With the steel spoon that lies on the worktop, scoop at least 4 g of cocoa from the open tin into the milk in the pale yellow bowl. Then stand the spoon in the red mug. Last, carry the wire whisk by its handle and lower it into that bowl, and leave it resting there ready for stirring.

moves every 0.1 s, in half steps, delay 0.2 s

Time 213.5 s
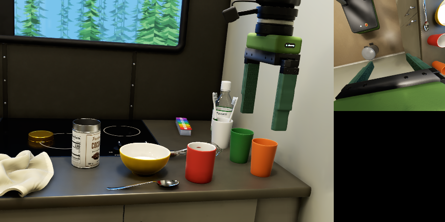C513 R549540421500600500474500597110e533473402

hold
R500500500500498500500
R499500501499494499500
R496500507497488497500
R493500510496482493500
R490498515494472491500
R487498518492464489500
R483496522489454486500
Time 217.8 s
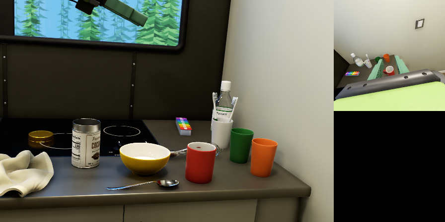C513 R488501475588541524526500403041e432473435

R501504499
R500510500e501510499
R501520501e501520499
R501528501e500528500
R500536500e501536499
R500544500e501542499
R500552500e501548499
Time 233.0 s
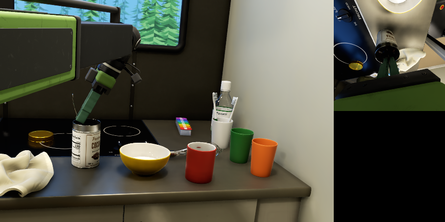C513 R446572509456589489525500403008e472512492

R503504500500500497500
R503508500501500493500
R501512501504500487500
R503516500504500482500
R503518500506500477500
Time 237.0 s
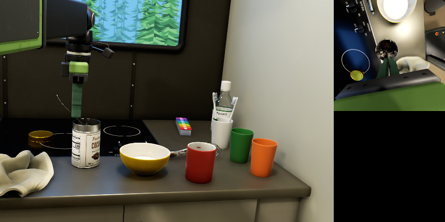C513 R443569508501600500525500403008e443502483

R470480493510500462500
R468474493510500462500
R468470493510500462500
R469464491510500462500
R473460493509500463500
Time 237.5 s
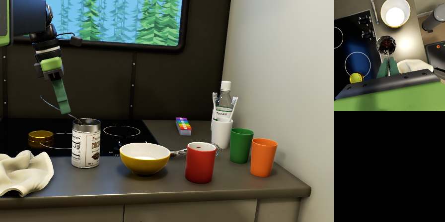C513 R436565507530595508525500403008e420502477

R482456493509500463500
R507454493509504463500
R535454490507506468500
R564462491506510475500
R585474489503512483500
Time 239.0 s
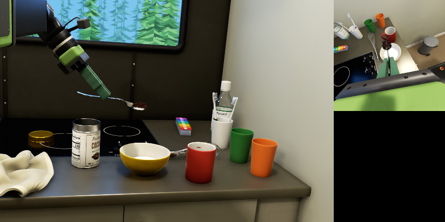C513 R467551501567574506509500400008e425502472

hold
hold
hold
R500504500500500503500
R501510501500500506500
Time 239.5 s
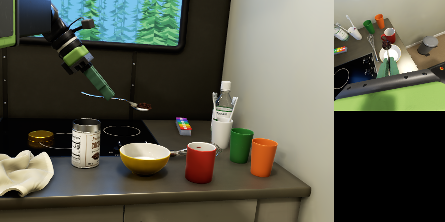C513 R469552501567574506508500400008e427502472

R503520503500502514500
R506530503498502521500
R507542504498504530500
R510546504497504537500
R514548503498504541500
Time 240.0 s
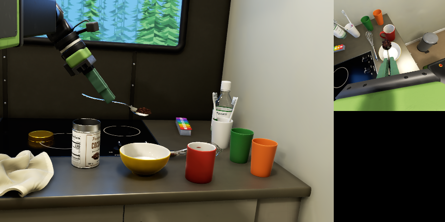C513 R469555501561579505508500400008e430502473

R517544503498504544500
R520538503498504544500
R523532506498504544500
R525526506498504544500
R528518503500504545500
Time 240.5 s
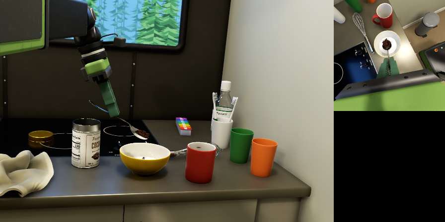C513 R472565502534594502504500400008e449502476

R530510502500504545500
R533504502500504545500
R533496502500504545500
R534490503501504544500
R535482502501504544500
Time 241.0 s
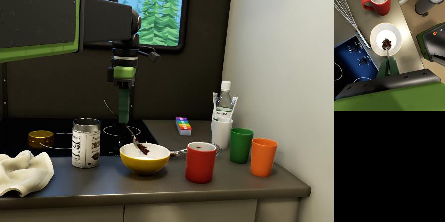C513 R478569503499600500501500400008e475502478

R538474502501504544500
R540468500501504544500
R541462499501504544500
R540456498501504544500
R538452499501504541500
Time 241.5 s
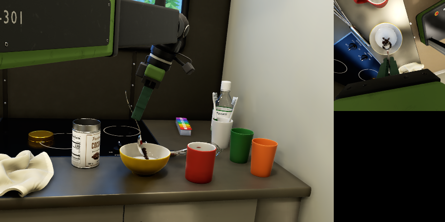C513 R486564503465594501498500400008e502502479

R533454499501502535500
R527458499501502530500
R518468499501502521500
R513478499500502514500
hold
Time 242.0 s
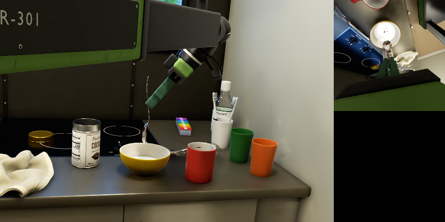C513 R494555503439579503495500400008e525502478

R503496500500500503500
hold
hold
hold
R497504500500500497500
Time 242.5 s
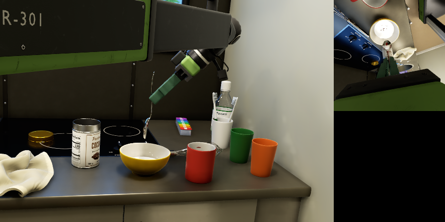C513 R496552503434575504494500400008e530502478

R494508500500500494500
R487518501500500489500
R482526501499498482500
R475536500499498473500
R470542501499496467500
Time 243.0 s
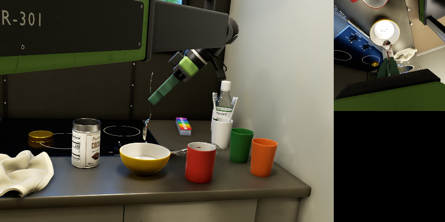C513 R495553503437577504494500400008e527502478

R465544501499496462500
R462544501498496458500
R459540501499496456500
R459534501499496456500
R460528500500496455500
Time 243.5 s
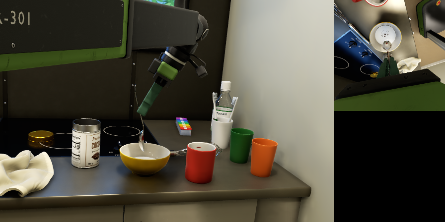C513 R488562503458591501497500400008e508502479

R462520498500496455500
R463514497500496455500
R465506495500494455500
R468498495500492455500
R470492493500490458500
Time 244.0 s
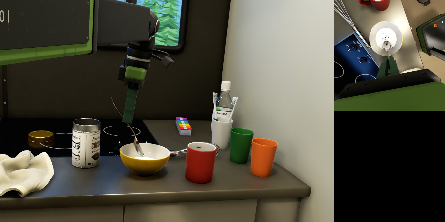C513 R479568503492600500500500400008e480502478

R472484491500490458500
R473478490503490458500
R473470490505488456500
R468466490506488458500
R443462494505488459500
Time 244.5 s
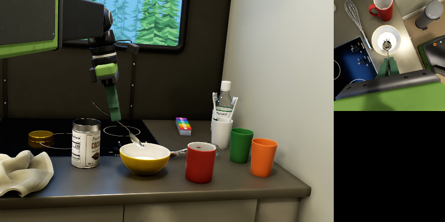C513 R472566502526597502508500400008e454502475

R417460501505490462500
R394458506505490465500
R385458509505492470500
R384470513503490480500
R385486517502490490500
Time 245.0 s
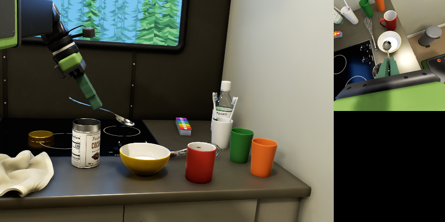C513 R458558501554584509517500401008e425502470

R398508522499488504500
R418524522497490517500
R459538515493494530500
R496546510491498540500
R521548507490500544500
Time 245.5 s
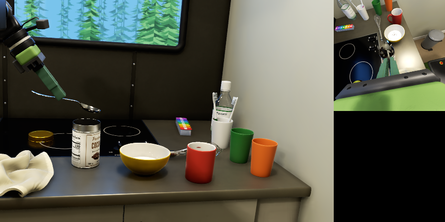C513 R433556505558580514524500403008e401502471

R531544509488500545500
R534536509490500544500
R534528509490500544500
R532522507490500544500
R527514507490500544500
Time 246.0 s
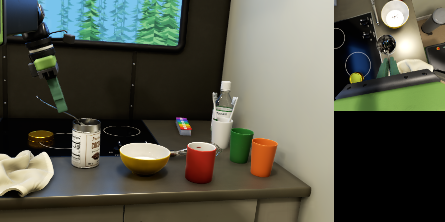C513 R436566507529595507525500403008e420502477

R520506506488500542500
R514498503488500542500
R508490500488500542500
R507484501490500544500
R508478503490500541500
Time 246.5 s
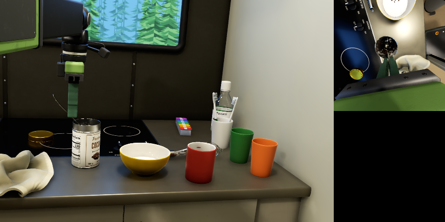C513 R441569508496600499525500403008e445502484

R516476504490500538500
R518476504491500531500
R520478506494500525500
R516482504496500518500
R511488503497500511500
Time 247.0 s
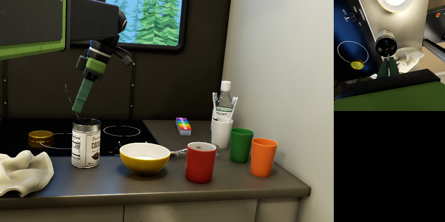C513 R444564509466593491525500403008e465502490

hold
hold
hold
R501504499
R500518500e503518500
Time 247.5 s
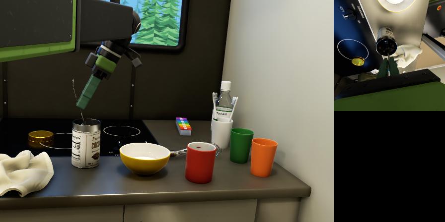C513 R446562510457590489525500403008e471502492

R500536500e501536501
R500550500e501548501
R500552500e501554501
R500542500e501544501
R500524500e501526501
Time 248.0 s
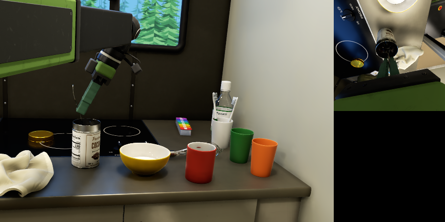C513 R446567509458590489525500403008e471507492

Re501510501
hold
hold
hold
hold
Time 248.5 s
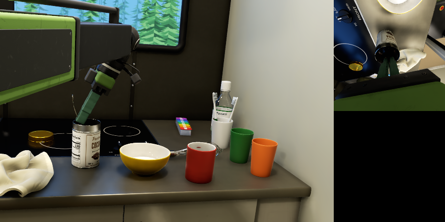C513 R446573509458590489525500403008e471512492

hold
hold
R501502501
R503504500500500497500
R503508500501500493500
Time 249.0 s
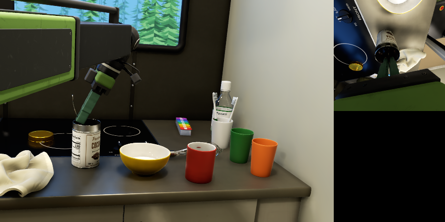C513 R446573509458590489525500403008e471512492

R503512500504500487500
R501514501506500483500
R503516500506500480500
R504516501506500477500
R504516501506500477500
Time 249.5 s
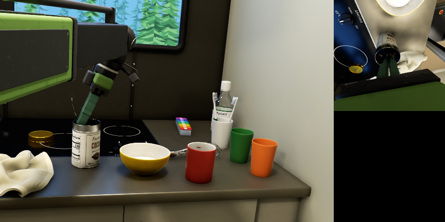C513 R447575510464593491525500403008e468513491

R504514501504500479500
R503510500504500482500
R503506500504500487500
R504504501503500492500
hold
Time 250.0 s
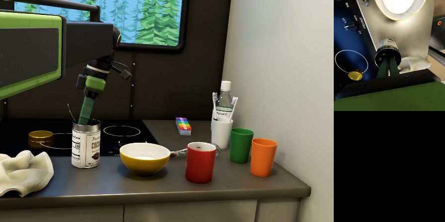C513 R447578510479598495525500403008e459512489

hold
hold
hold
hold
R500494500
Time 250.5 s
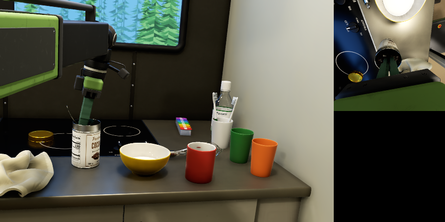C513 R447578510483598496525500403008e458512488

R500480500e500482500
R500462500e500464500
R501450499e501452501
R501448499e500448500
R500458500e500458500
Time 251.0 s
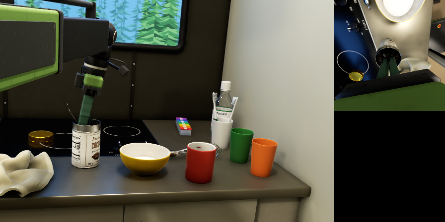C513 R447575510483598496525500403008e458509488

R500476500
hold
hold
hold
hold
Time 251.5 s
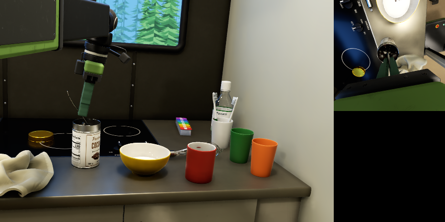C513 R448568510483598496525500403008e458502488

hold
hold
hold
hold
R499500499500500497500
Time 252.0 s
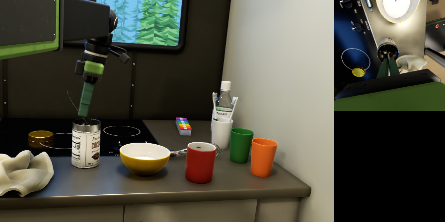C513 R448568510483598496525500403008e458502488

R496500499500500494500
R490502498503500489500
R486504497504500484500
R482506496507500476500
R477504494507500470500
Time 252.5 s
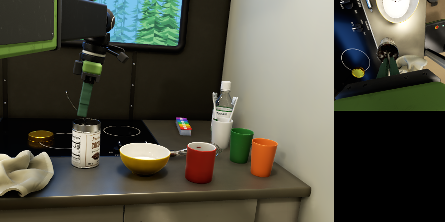C513 R447568510486599496525500403008e455502487

R473500493509500466500
R473494493510500465500
R473490493510500462500
R473484493510500462500
R470480493510500462500
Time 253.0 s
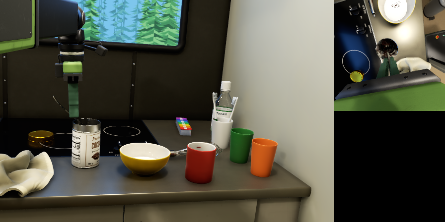C513 R442569508508600502525500403008e437502482

R469472491509500463500
R468468490509500463500
R469462491510500462500
R473458493510500462500
R482454493510500462500
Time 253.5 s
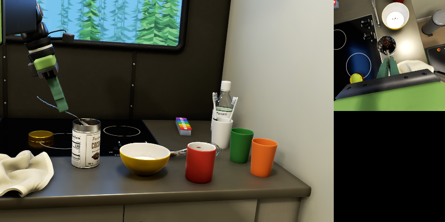C513 R435564506537592510525500403008e415502475

R507452493507504465500
R535454490507506468500
R564462491504510476500
R584474491503512483500
R596486490501512493500
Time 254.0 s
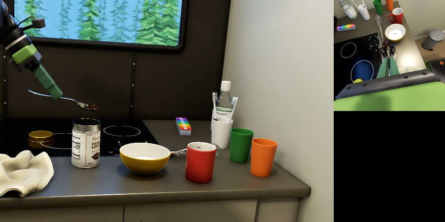C513 R434554505561578515524500403008e399502471

R599494490500512497500
R599500490500512500500
R593500490500512500500
R579502492500510500500
R564500494500508500500
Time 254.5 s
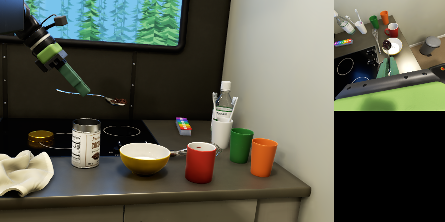C513 R454551502568573510515500401008e414502471

R545500495500506500500
R528500497
R516500499500502500500
hold
hold
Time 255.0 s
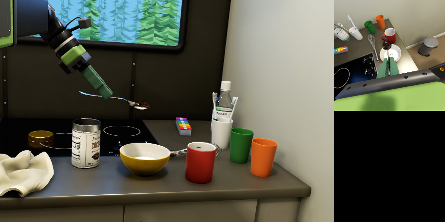C513 R468551501568574506509500400008e425502472

hold
R500504500500500503500
R501510501500500506500
R503520503500502514500
R504532501498502521500
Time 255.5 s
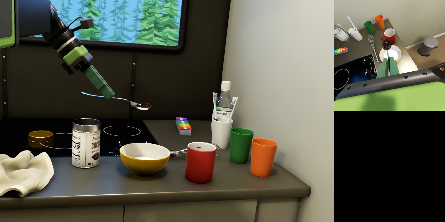C513 R469551501567574506508500400008e426502473

R507542504498502530500
R510548504497504537500
R516548504497504542500
R517546503498504544500
R520540503500504545500
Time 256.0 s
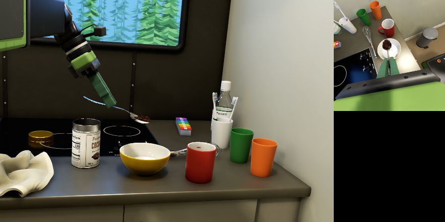C513 R470558502553585504507500400008e436502475

R521534504500504545500
R524526504500504545500
R527518504498504544500
R530510502498504544500
R531504503500504545500
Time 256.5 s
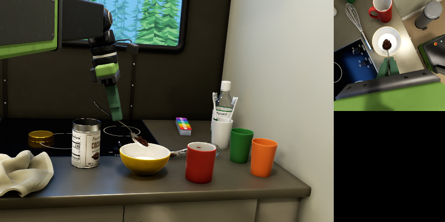C513 R474567503521598501503500400008e458502477

R534496503500504545500
R535490502500504545500
R537482500501504544500
R537474500501504544500
R540468500501504544500
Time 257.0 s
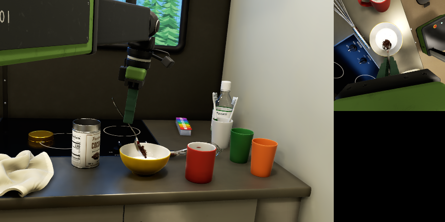C513 R481568503486599500500500400008e485502479

R540460500501504544500
R541456499501504544500
R538452499502504542500
R534454497502504537500
R527458499501502530500
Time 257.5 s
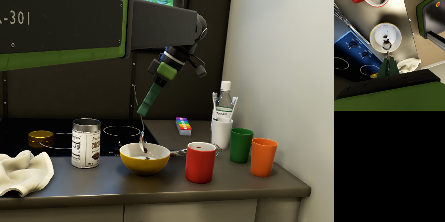C513 R490561503453588502497500400008e513502479

R518468499501502521500
R513478499500502514500
hold
R503496500
hold
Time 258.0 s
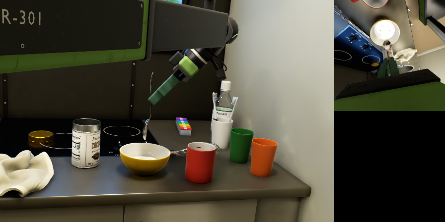C513 R496552503435576504494501400008e529501478

hold
hold
hold
R497504500
R494510500500498494500
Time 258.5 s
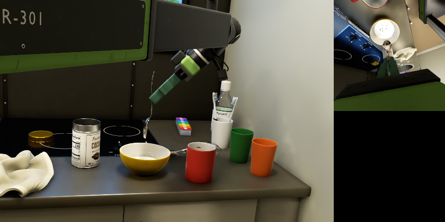C513 R496552503434575504494500400008e529501478

R489518500500498489500
R482526501499498482500
R473536501499498473500
R470542501499498467500
R465546501499496462500
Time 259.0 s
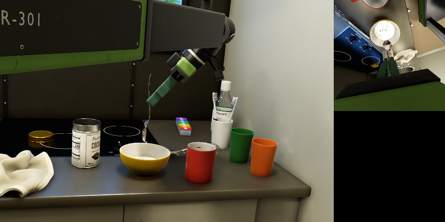C513 R494555503439579503495500400008e525502478

R462546501498496458500
R459542501498496455500
R458534500499496453500
R460526500500496455500
R462518498500496455500
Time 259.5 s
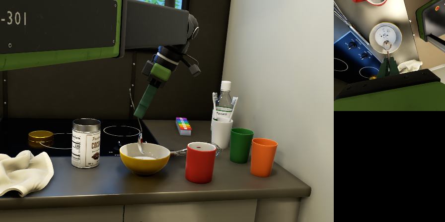C513 R486565503465594501498500400008e502502479

R463512497500496455500
R463506497500494455500
R466498497500494455500
R470490495500494455500
R472482494502494456500
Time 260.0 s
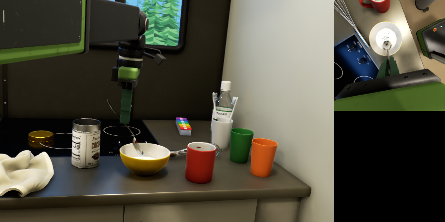C513 R477569503500600500501500400008e474502478

R472474494502494456500
R469468494502494456500
R460462497502494456500
R433460506502498459500
R407458516503504463500
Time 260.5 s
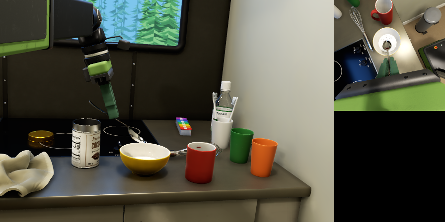C513 R470565502534594502506500400008e447502475

R391458523503506466500
R385462526502508470500
R381474530500510480500
R382492534500512494500
R401512536500516508500
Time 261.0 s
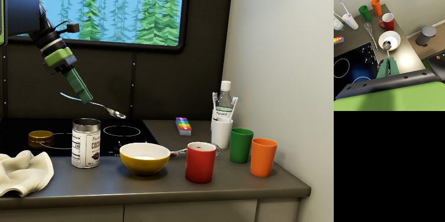C513 R450555505560580503504500400008e415502479

R429528533500520520500
R470538527503524528500
R501542521504526533500
R521540516507528535500
R527536513508528537500
